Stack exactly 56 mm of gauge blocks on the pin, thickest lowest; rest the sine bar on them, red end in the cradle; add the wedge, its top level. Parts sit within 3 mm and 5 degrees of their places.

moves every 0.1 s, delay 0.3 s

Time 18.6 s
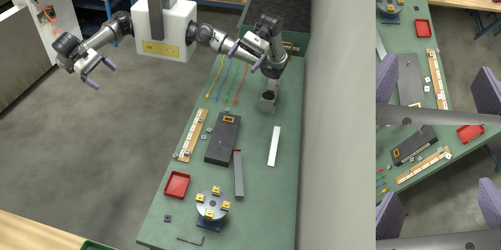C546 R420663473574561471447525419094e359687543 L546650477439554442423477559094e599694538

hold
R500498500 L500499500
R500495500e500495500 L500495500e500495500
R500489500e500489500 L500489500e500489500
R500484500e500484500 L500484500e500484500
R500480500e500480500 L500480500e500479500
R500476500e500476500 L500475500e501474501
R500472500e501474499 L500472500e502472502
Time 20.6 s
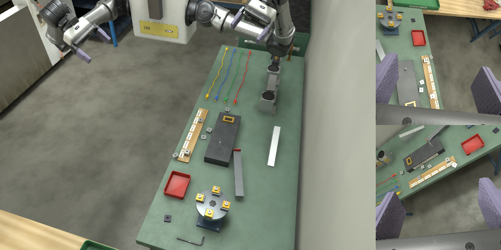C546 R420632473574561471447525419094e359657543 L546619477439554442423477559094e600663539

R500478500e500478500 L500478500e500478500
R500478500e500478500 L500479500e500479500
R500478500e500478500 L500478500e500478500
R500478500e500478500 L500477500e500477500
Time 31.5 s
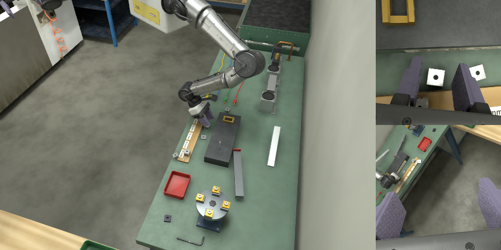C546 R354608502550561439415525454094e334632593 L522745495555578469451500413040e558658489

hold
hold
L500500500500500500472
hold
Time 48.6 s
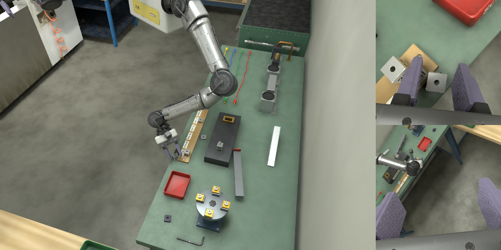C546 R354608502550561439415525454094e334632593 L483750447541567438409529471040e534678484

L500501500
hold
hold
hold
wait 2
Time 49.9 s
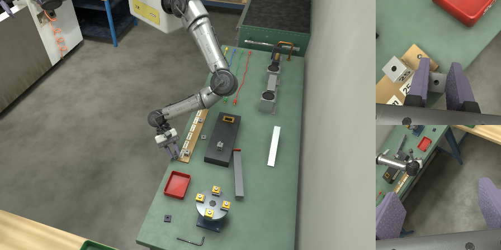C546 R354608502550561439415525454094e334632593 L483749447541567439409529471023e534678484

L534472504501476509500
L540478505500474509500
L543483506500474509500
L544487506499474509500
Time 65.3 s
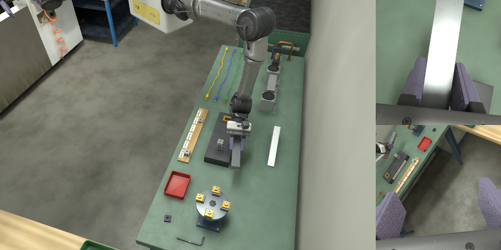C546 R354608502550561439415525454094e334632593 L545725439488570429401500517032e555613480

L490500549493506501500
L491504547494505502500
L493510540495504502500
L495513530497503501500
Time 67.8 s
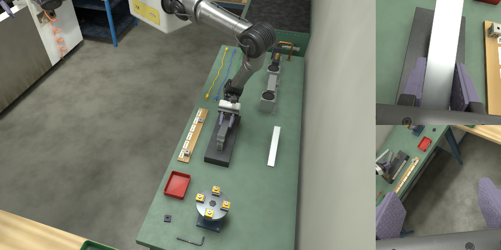C546 R354608502550561439415525454094e334632593 L538732475475557422405500530032e560629483

L500501500500500500512
hold
L501500499
hold
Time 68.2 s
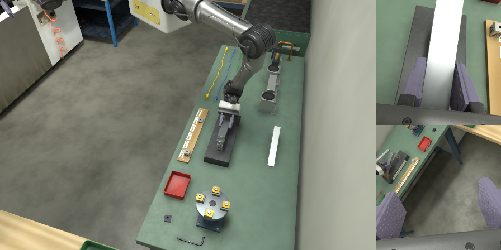C546 R354608502550561439415525454094e334632593 L538733475475557422405500530032e560631483

hold
hold
hold
hold
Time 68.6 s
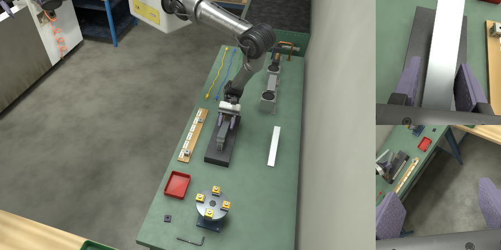C546 R354608502550561439415525454094e334632593 L539733474475557422405500530044e560631483

hold
L500500501
L499501502
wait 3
L500492500
L501484500
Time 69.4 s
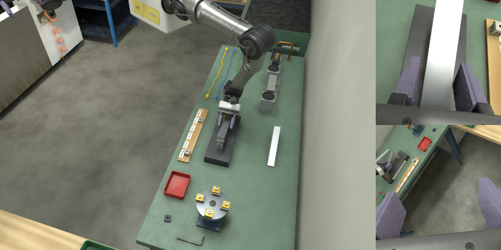C546 R354608502550561439415525454094e334632593 L538734475475557422405500530044e560631483

L506471498502500499500
L514463496504500499500
L530467493507500498500
L545479490509500497500
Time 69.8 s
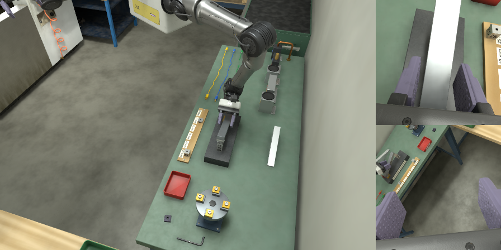C546 R354608502550561439415525454094e334632593 L539729475475557422405500530044e559628483

L554494488510500497500
L556506488510500497500
L556514488510500497500
L554519489510500496500
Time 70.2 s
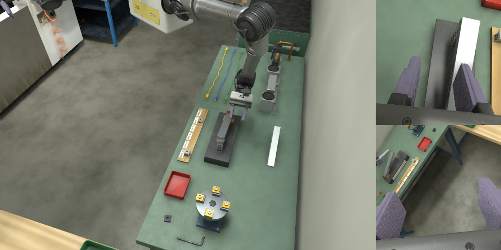C546 R354608502550561439415525454094e334632593 L550718472477565427405500530044e554611480

L553523489510500496500
L550526490509500497500
L543526491508500497500
L534523493506500497500
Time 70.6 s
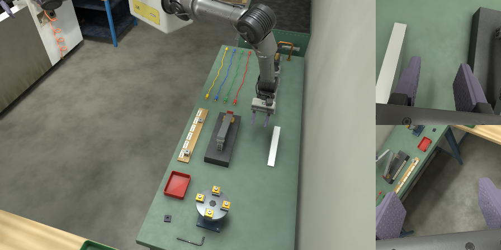C546 R354608502550561439415525454094e334632593 L576724466480577439405500531044e555613480

L522518495
L512513498501499499500
L504507500
L501502500500500500500
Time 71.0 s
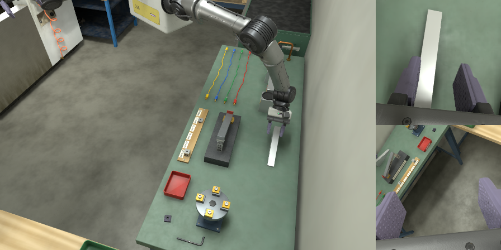C546 R354608502550561439415525454094e334632593 L593734463483583448405500531044e559624482

hold
hold
L499507500
L500515500
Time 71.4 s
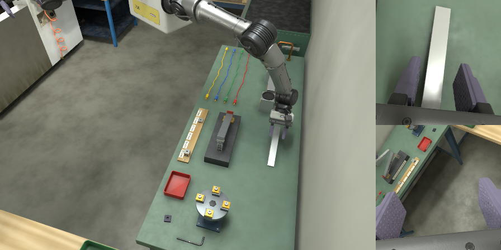C546 R354608502550561439415525454094e334632593 L595736462483584448405500531044e560628484

L500522501
L500523501
L500519500
L500512499
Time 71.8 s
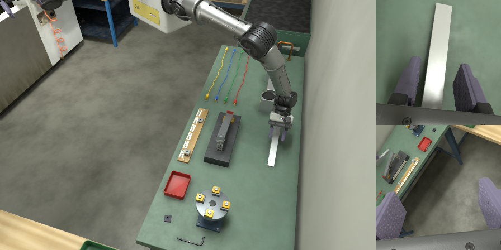C546 R354608502550561439415525454094e334632593 L595740463483584448405500531044e561630484

L500506499
hold
L500500500501500500500
L500500501501500500472
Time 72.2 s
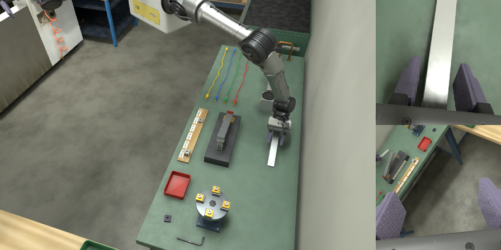C546 R354608502550561439415525454094e334632593 L595747463483584448405500531044e563637487

hold
L500500500
hold
hold
hold
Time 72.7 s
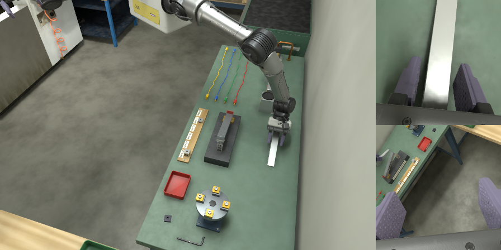C546 R354608502550561439415525454094e334632593 L595748463483584448405500531044e563637487

hold
hold
hold
hold
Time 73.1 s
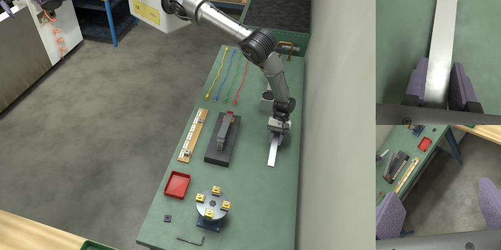C546 R354608502550561439415525454094e334632593 L595748463483584448405500531028e563637487

L500494500
L499486500
L497471500498500500500
L493459502497500501500
L484455506496500502500
L474458510495500502500
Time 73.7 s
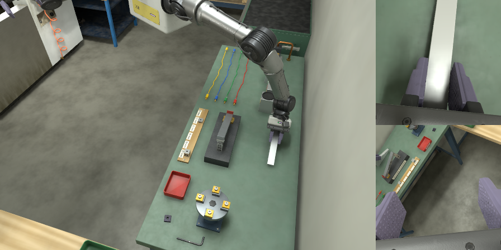C546 R354608502550561439415525454094e334632593 L594746463483584448405500531028e562635486

L465464513494500502500
L460470514493500502500
L456476516493500502500
L454481517494500502500
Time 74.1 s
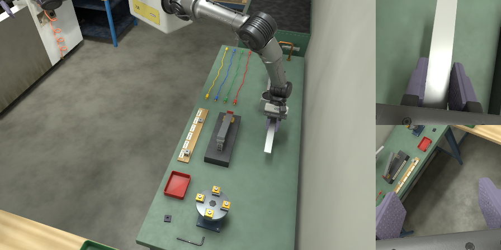C546 R354608502550561439415525454094e334632593 L586727466482580443405500530028e557620481

L452486518494500503500
L451489518494500503500
L451494519494500503500
L453498518494501502500
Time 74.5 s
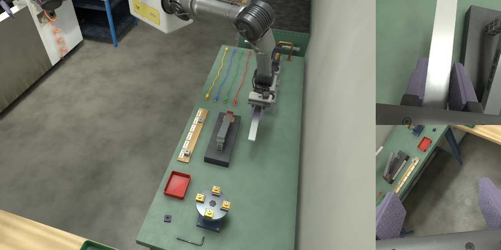C546 R354608502550561439415525454094e334632593 L570718472481575436405501530028e553610479

L459504515495501502500
L468508512496500501500
L481510507498500501500
L493510503
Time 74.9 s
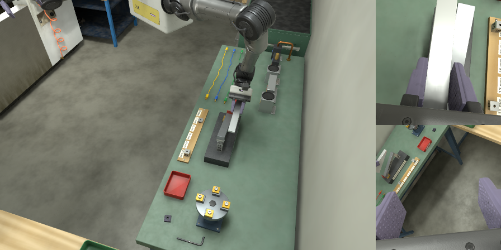C546 R354608502550561439415525454094e334632593 L548716481478567429405500530028e554609480

hold
L501501500
hold
hold
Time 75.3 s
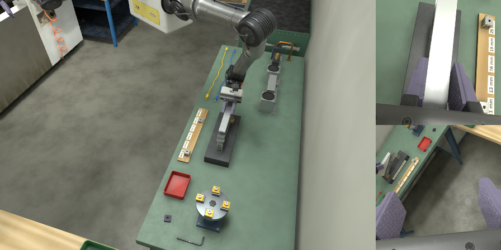C546 R354608502550561439415525454094e334632593 L541720483477565428405500530028e556616481

L501501500
L501504501
L500506501
L500505500
L500503500
L500502500
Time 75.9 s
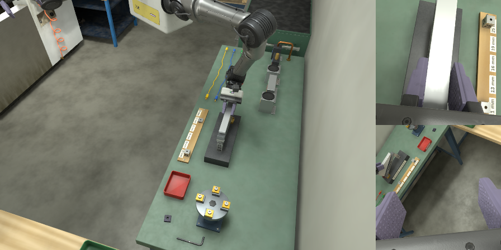C546 R354608502550561439415525454094e334632593 L541722483477566428405500530028e557618481

hold
L500501499500500500512
hold
hold
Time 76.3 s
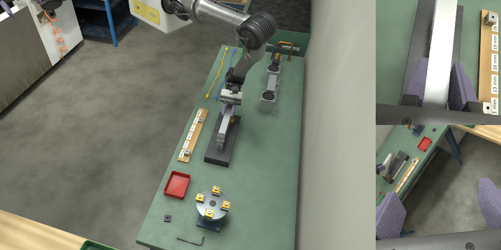C546 R354608502550561439415525454094e334632593 L541724483477565428405500530028e557620481

hold
hold
L500501500
hold
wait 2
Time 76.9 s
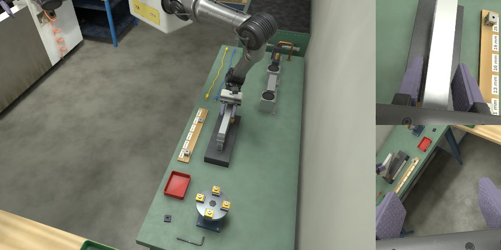C546 R354608502550561439415525454094e334632593 L541724483477565428405500530039e557620481

L500494500
L500486500
L501474500
L501464499500500500520
L504457494
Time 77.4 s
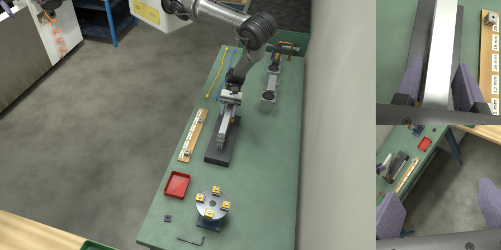C546 R354608502550561439415525454094e334632593 L541723483477565428405500530040e557620481

L507457490
L510464485
L511473484
L510483486
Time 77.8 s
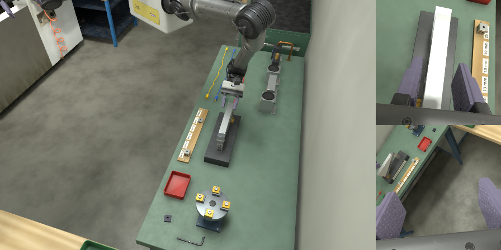C546 R354608502550561439415525454094e334632593 L542709482477566428405500530040e552606480

L507491491
L504497495
hold
hold
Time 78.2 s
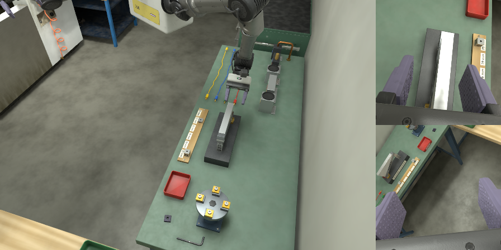C546 R354608502550561439415525454094e334632593 L546697476477566428405500530060e545592480

hold
hold
hold
hold
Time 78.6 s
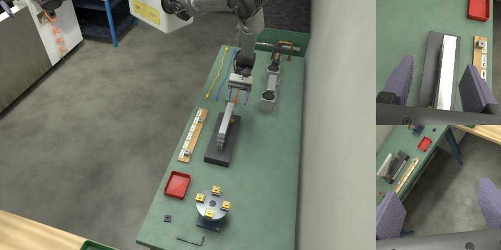C546 R354608502550561439415525454094e334632593 L547696475477566428405500530060e545591480

hold
hold
hold
hold
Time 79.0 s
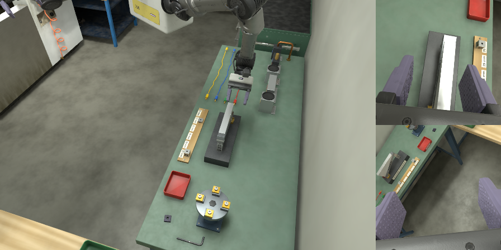C546 R354608502550561439415525454094e334632593 L547697475477566428405500530060e545591480

hold
hold
hold
hold
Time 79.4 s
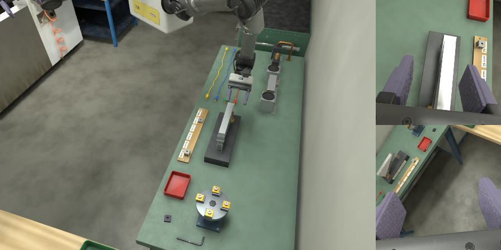C546 R354608502550561439415525454094e334632593 L547697475477566428405500530060e545591480

done
